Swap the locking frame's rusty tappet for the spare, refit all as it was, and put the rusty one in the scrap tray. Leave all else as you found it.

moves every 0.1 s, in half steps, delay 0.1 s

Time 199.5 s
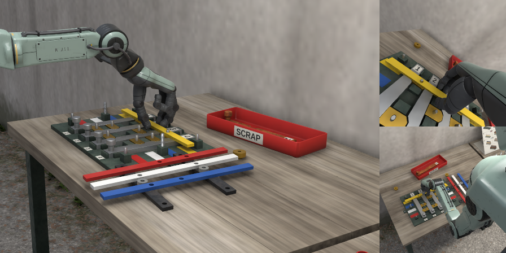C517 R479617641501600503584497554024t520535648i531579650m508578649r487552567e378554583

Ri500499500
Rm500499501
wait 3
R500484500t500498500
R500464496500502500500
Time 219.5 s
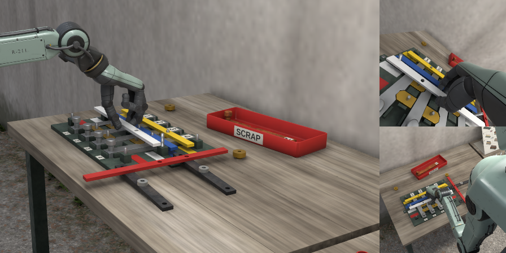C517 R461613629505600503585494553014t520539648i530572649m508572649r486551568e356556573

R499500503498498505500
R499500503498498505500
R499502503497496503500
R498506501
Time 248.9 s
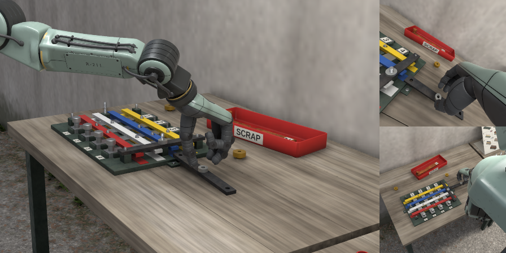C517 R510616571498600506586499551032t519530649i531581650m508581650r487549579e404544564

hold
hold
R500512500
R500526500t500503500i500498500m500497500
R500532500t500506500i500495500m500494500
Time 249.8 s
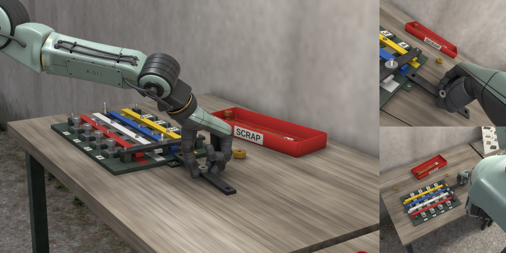C517 R510622571498600506586499551021t519535650i531575650m508575651r487549579e406543564

Rt502522493i498491497m499490495r500500497
Rt503530489i498488495m499486494r500500496
Rt503529490
R500490500r500500497
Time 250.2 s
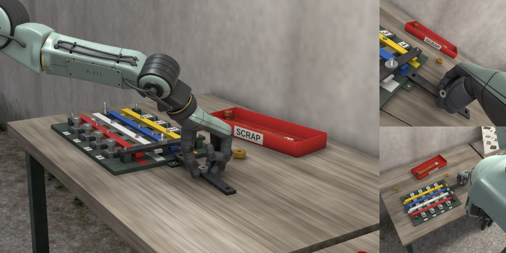C517 R510622571498600506586499551018t519537648i530574649m508574650r487549576e406543564

R500476500r500500497
R500452500500498500500r500500497
R497428503r500501497
R490420513502494499500
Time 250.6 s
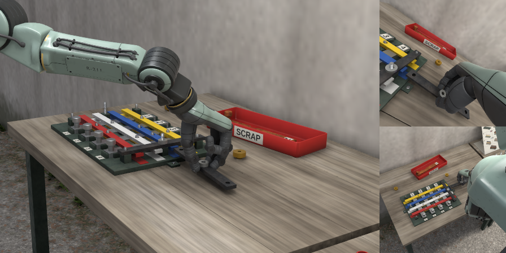C517 R510615571498600505585499552018t519537648i531574649m508574650r487549572e404544564

R481432529502486499500i498487496r500501497
R469454547500478500500
R458480564500470500500
R451494573500466500500r500501498
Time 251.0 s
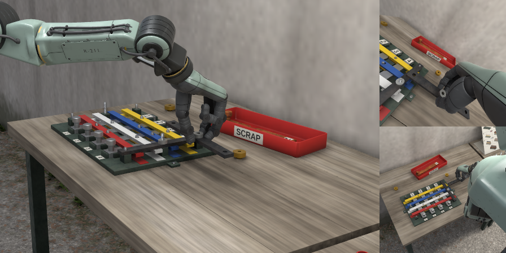C517 R504603578498600505578498562018t519537648i531575650m508574650r487550569e399547567

R446500577502464499500
R446498577502462499500
R447498579502462499500
R449498578500464500500
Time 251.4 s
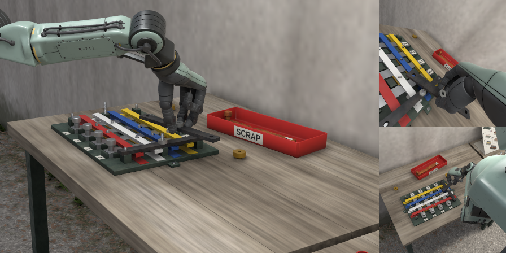C517 R493603595498600505558497582018t519537648i531575650m508574650r487551567e394549571

R448500576501464502500
R448498576502464499500
R448498576502464499500
R448498576502462499500
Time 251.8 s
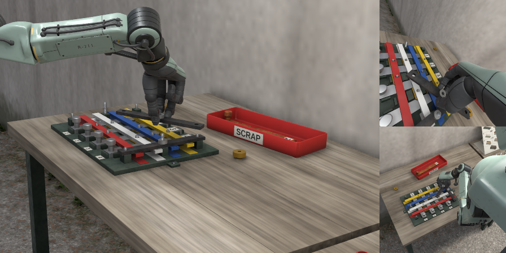C517 R481603612498600504533497594018t519537648i531575650m508574650r487551567e391550576

R448498576502462499500
R448498576500464500500
R448498576500464500500
R448498576502464499500
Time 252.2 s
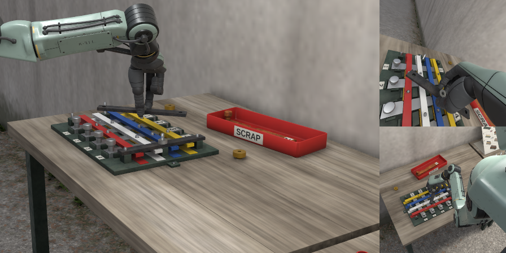C517 R471603627497600503509497600018t519537648i531575650m508574650r487551567e391550579

R448498574502464499500
R448498574499464498500
R446498577499464498500
R449498578500464500500
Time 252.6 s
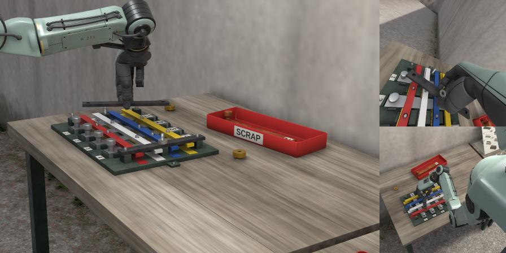C517 R458603646498600502477498597018t519537648i531575650m508574650r487551567e391549587

R448496576500464500500
R454498568502468499500
R462500556502474499500
R473508536500482500500
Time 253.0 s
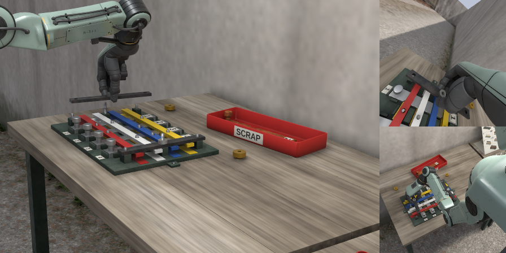C517 R447603662499600501453499588018t519537648i531575650m508574650r487551567e393547595

R488518518500492500500
R496518506502498499500
R498508501
hold
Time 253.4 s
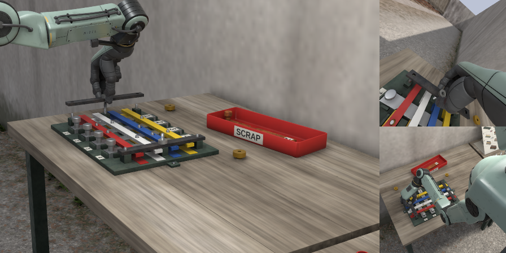C517 R444607666500600501447499585018t519537648i531575650m508574650r487551567e393547596

hold
R500498500
hold
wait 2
R499498496500498500500
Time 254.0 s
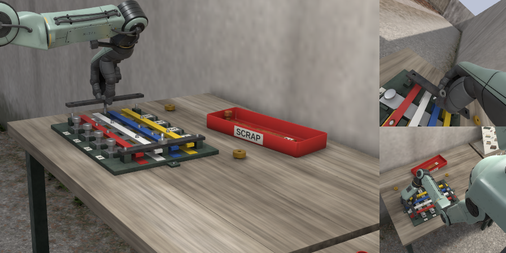C517 R444607666499600501447499585018t519537648i531575650m508574650r487551567e393547596

R496500495t502527490r500501500
R497504497499498503500
R499508498
R500508500
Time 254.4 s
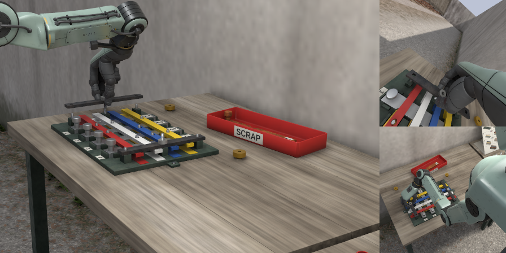C517 R444608665499600501446499584018t519537648i531575650m508574650r487552567e393547596

R500508500
R499508498
R499508498
R500510500
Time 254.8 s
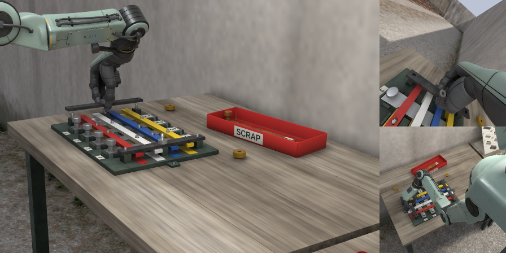C517 R444611665498600501446499584018t519538648i531575650m508575650r487552567e393547596

R500510500
R500508500
R500508500
R500508500
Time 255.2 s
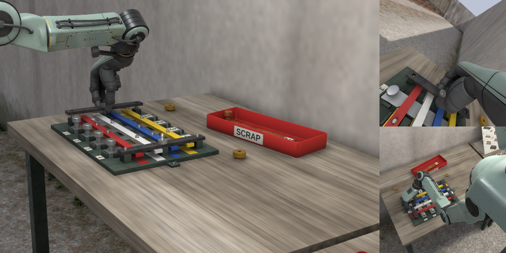C517 R444613665498600501446499584018t519538648i531575650m508575650r487552567e394546597

R499504498
hold
hold
hold
hold
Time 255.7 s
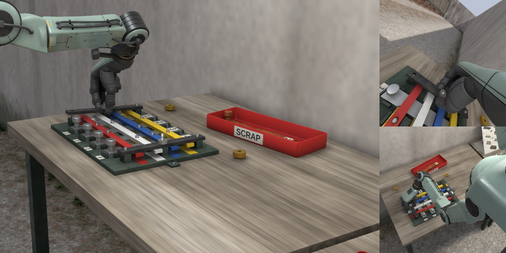C517 R444614665498600501446498584018t519538648i531575650m508575650r487552567e394546597

R500496500
R500490500
R500486500
R499484498501500497500
R499488498
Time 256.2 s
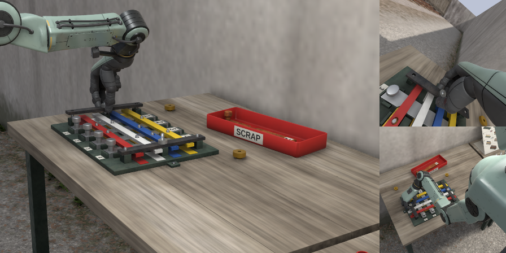C517 R444613665498600500446499584018t519538648i531575650m508575650r487552567e394546597

R500494500
hold
hold
hold
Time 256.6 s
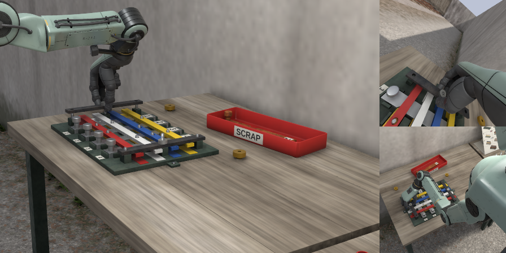C517 R444612665499600501446499584018t519538648i531575650m508575650r487552567e393547596

hold
R499496498503502501500
R499500498
R500504500503502501500
R500508500
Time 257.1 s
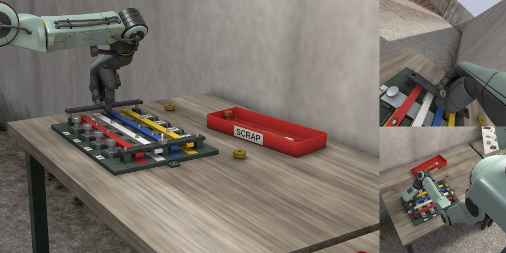C517 R444612665499600502447498585018t519538648i531575650m508575650r487552567e393547596

R500510500
R500508500
R500504500
hold
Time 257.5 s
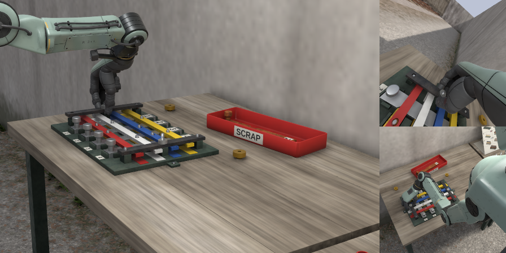C517 R444614665498600503447497585018t519538648i531575650m508575650r487552567e393547596

hold
hold
hold
R500500500t502516495i499491497m500491496
Rt500503500i500499500m500498500
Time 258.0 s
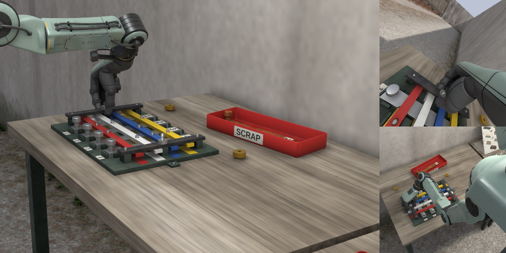C517 R444615665498600503447497585018t519537648i531575650m508575650r487552567e393547596

Rt500499500i500501500m500501500
hold
R499498498i500501500m500501500
Rt500500499i500501500m500501500
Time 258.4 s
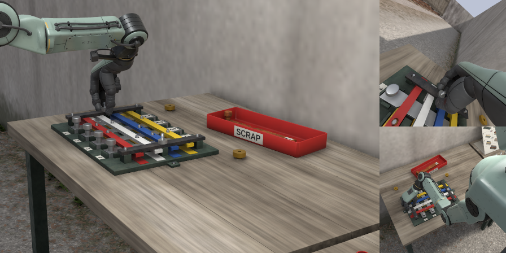C517 R444614665498600503447497585022t519536649i531576650m508576650r487552567e393547596

Rt500496500i500504500m500504500
Rt500495500i500505500m500505499r500498505
Rr500498506
Rr500499506
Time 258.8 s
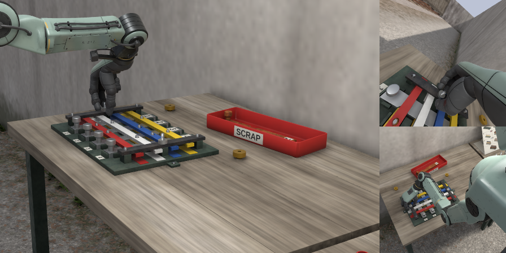C517 R444614665498600503447497585030t519532648i531581650m508581650r487550570e393547596

Rr500499507
Rr500499506
Rr500499504
hold
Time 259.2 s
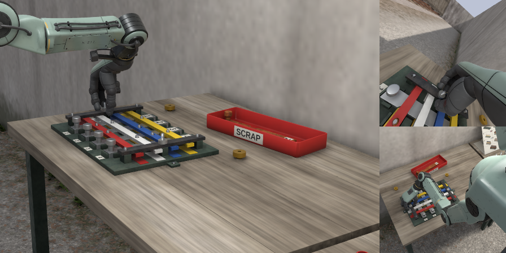C517 R444614665498600503447497585032t519531648i531581650m508582650r487549579e393547596

Rr500500501
R500494500
R500478500
R502460499500502500500t501496500i500503500m500503500
R507448495500504500500t501495500i500505500m500505500
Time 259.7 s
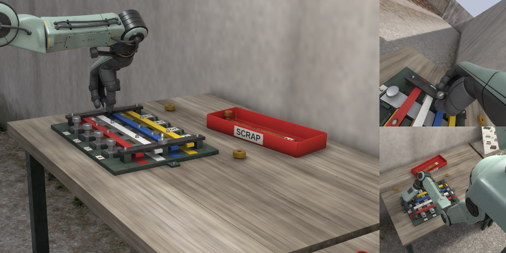C517 R444610665499600503448497585033t519530648i531582650m508582650r487549580e392547595

R516452487500510500500
R534474476500518500500
R546494465498526501500
R558502456499532503500
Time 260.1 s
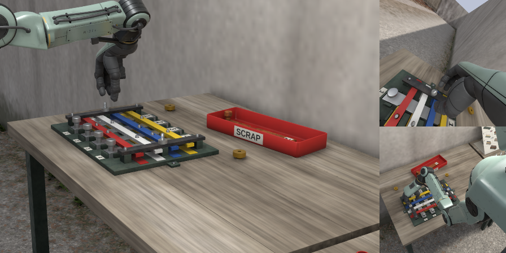C517 R451603660499600503460497591041t520526648i531586650m508587650r487549580e393548593

R563504454500536500500
R563504454500536500500
R563504452500536500500
R565504453499536498500
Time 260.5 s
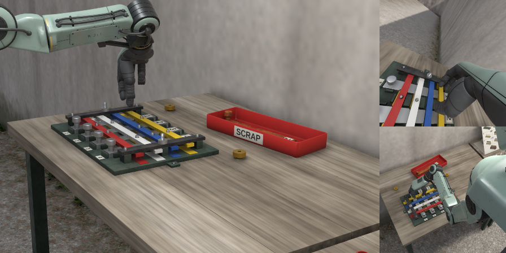C517 R465604650498600503486496599041t520526648i531586650m508587650r487549580e395548588

R563506454497536499500
R563504454498536501500
R563504454499536498500
R565504453499536498500
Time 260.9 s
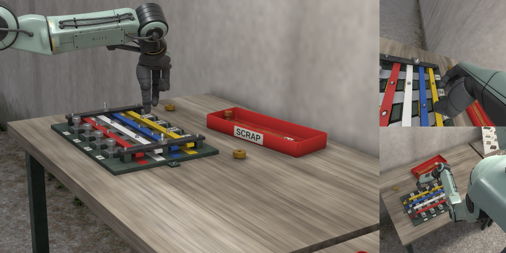C517 R479605639499600503514497599041t520526648i531586650m508587650r487549580e398547584

R563504454497536499500
R563504454497536499500
R563504454499536498500
R565502453499536498500
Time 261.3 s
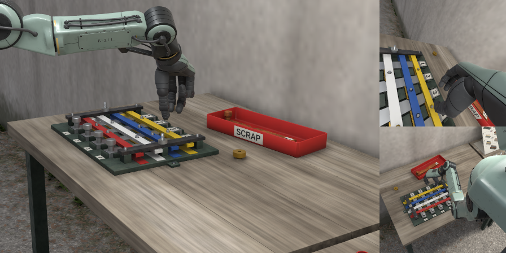C517 R494606629499600502541498591041t520526648i531586650m508587650r487549580e402545582

R563504454497536499500
R563504454497536499500
R563504454499536498500
R563504454497536499500
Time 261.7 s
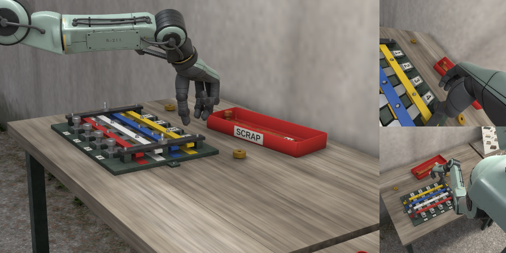C517 R508607618499600502565499576041t520526648i531586650m508587650r487549580e408542580

R563504454497536499500
R563504454497536499500
R562508456497534499500
R559514459497532499500
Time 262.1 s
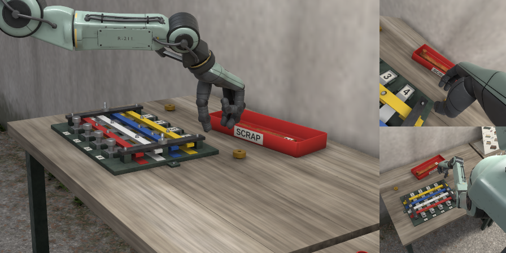C517 R522608608499600501583500556041t520526648i531586650m508587650r487549580e416537579

R552526462497530499500
R538534472499522498500
R524532484499514498500
R510518494
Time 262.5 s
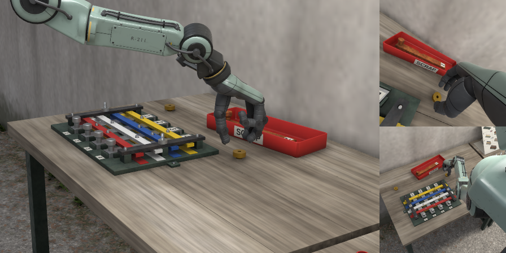C517 R531615601499600501592501540041t520526648i531586650m508587650r487549580e425530578

hold
hold
hold
hold
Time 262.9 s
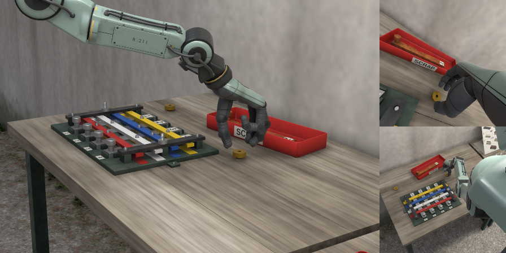C517 R532615601500600500592500540041t520526648i531586650m508587650r487549580e425530578

hold
R499498503
Re492518501
Re489532500
Re489538500
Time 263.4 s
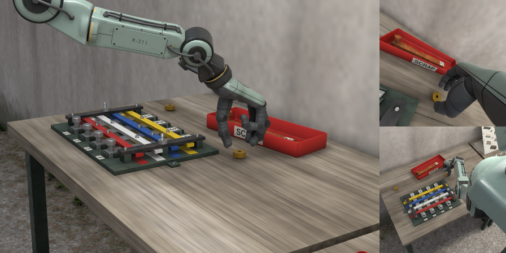C517 R532615601500600500592500540041t520526648i531586650m508587650r487549580e424533578

R502500499e491534499
Re494524500
hold
R500500500
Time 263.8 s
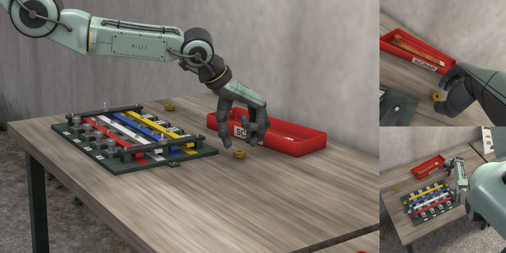C517 R532615601500600500592500540041t520526648i531586650m508587650r487549580e422539578

hold
hold
R500512500
R501526502t500501500i500498500m500499500
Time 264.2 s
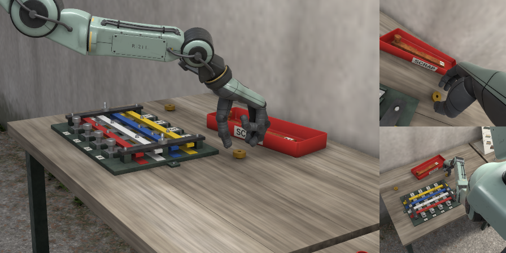C517 R532616601500600500592500540041t520526648i531586650m508587650r487549580e423538578

R501530502499500498500t500505500i500494500m500495500
R501526502t500508500i500491500m500492500
R498518501t500510500i500490500m500490500
Rt500510500i500494500m500489500
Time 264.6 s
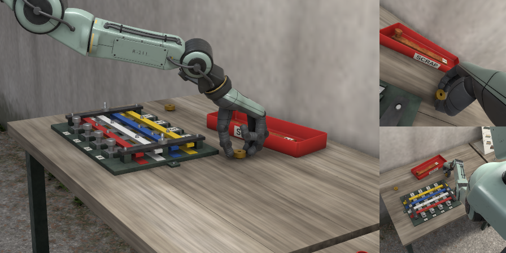C517 R532622601500600500592500540026t520533648i531578650m508579650r487549580e425537579

Rt500496500i500499500m500495500
Rt500507498i499495498m499497498r500500499
R500502500t501517495i498491497m499495496r500500496
Rt501519495m500495497
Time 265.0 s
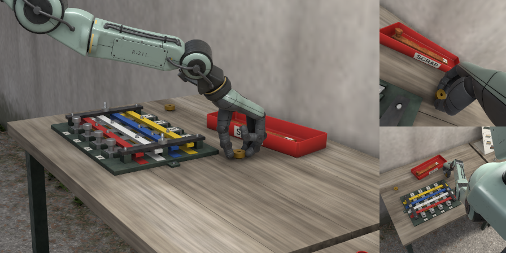C517 R532622601500600500592500540024t520533648i531576650m508576649r487549578e425537579

Rt502518495i499491497m500493497r500500496
Rr500500497
Rt502518495i499490497m500492497r500500497
Rr500501497
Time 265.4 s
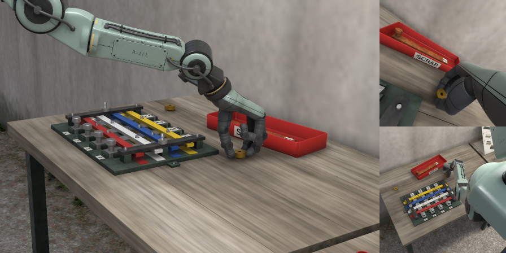C517 R532622601501600500592500540023t520534648i531576650m508576649r487549573e425536579

Rt502519495r500501497
Ri498490497r500501497
Rt502520494m499491497r500501497
R500498500t502521494i498489497
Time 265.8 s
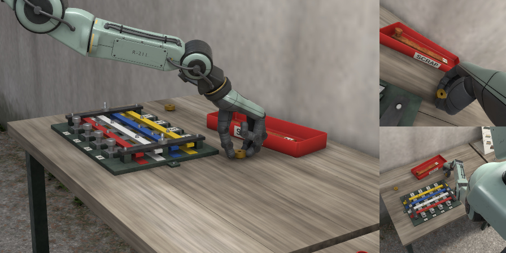C517 R532622601501600500592500540023t520534648i531576650m508576649r487550569e425536579

R498490501500498500500r500501498
R494482500500496500500i498488497
R487482499500488500500t502522493m500490496
R478486498500480500500i498487496
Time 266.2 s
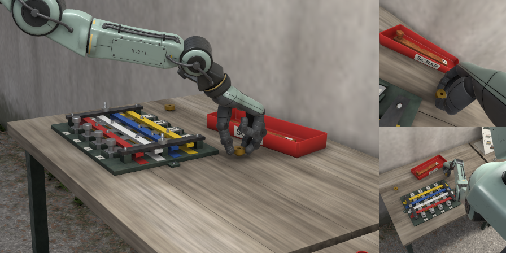C517 R530619601500600500590500544022t520535648i531576650m508576649r487551567e423539578

R471484497500474500500t502524493m500489496
R464484497501468502500
R464484495501466502500
R462484496500464500500
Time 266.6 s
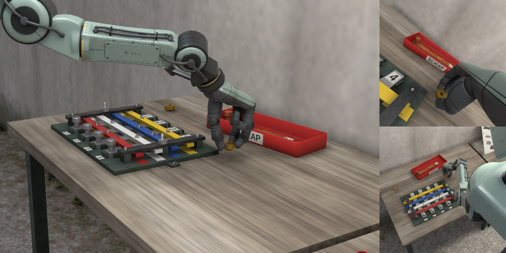C517 R524616601501600500579500561022t520535648i531576650m508576650r487551567e419541576

R463484498500464500500
R462482496501466502500
R460484496501466502500
R463484498501464502500
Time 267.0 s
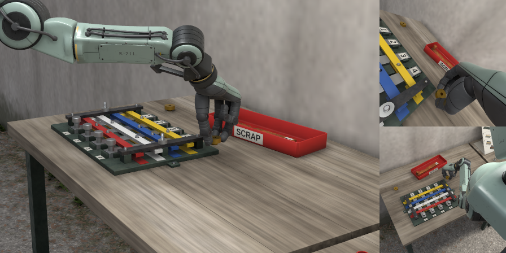C517 R514612600501600500557499582022t520535648i531576650m508576650r487551567e415544573

R464482495499464503500
R462482496499466503500
R463484498501466502500
R463484498501464502500
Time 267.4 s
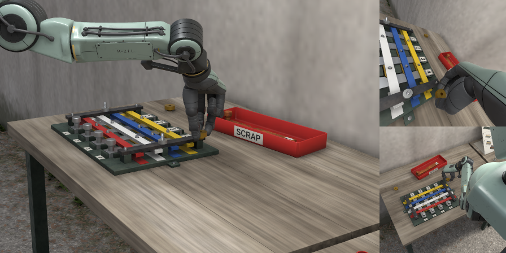C517 R506608599501600500534500594022t520535648i531576650m508576650r487551567e414545571

R462482496499464503500
R462482496499466503500
R462484496499466503500
R462484496501464502500
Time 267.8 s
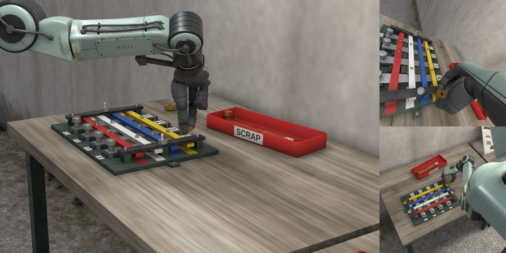C517 R498604598501600499507500600022t520535648i531576650m508576650r487551567e414545571

R463484498501464502500
R463484498499466503500
R466492496499470503500
R471500497499474503500
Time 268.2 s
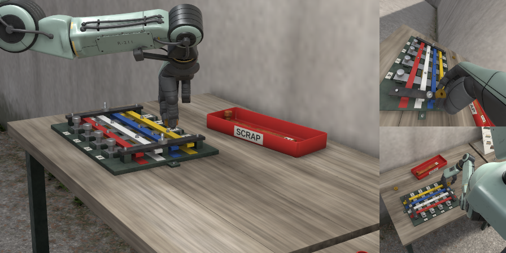C517 R490601598501600500484500599022t520535648i531576650m508576650r487551567e414545571

R480514499499484503500
R491524499499492503500
R496518500501496502500
hold
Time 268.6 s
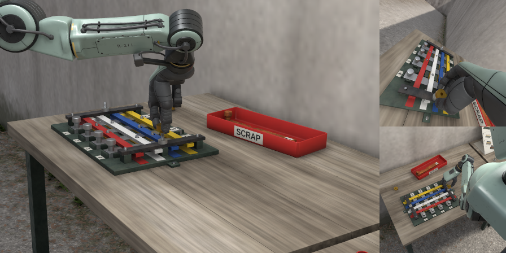C517 R487605597500600500473500596022t520535648i531576650m508576650r487551567e414545572

hold
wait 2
R501500502
R500504504
R498508505
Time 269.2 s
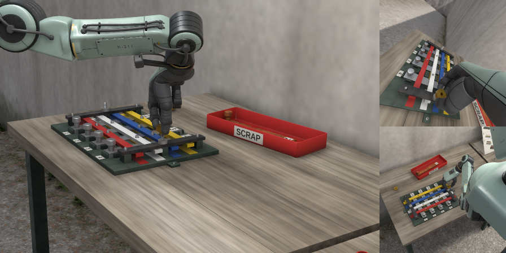C517 R487605597500600500473500596022t520535648i531576650m508576650r487551567e414545572

R497510503
R498510501
R500510500
R500510500
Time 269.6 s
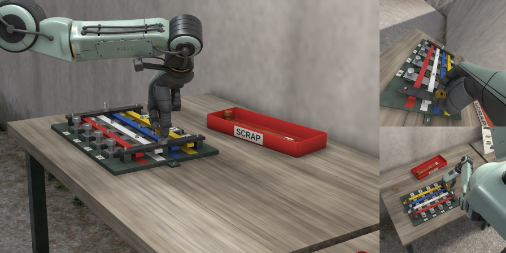C517 R486608598500600500473500596022t520535648i531576650m508576650r487551567e414545572

R500506500
R500502500
hold
hold
